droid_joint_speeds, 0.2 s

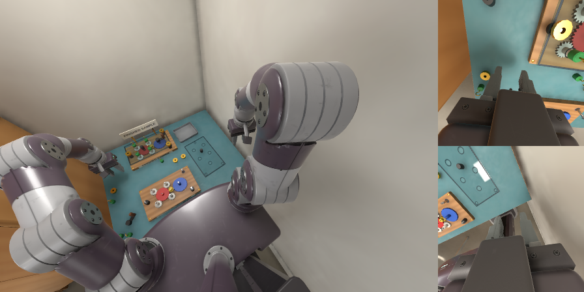R joints 29 -13 14 135 0 43 -12, 249 -296 246, 0 -1 -100, -30 -95 1, 36. L joints 8 39 23 80 1 38 -11, 506 246 79, 0 -1 -100, -4 -100 1, 36. Torso joints 705. Base. Camera 0 -37 766, 44 -28 -85, -54 -84 0

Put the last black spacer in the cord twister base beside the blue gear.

[0.00, -0.01, 0.00, 0.01, 0.00, 0.00, -0.01, 0.62, 0.26, 0.61, -0.35, -0.76, 0.00, 0.50, -0.16, 0.61, 0.000, 0.000, 0.000, 0.00]
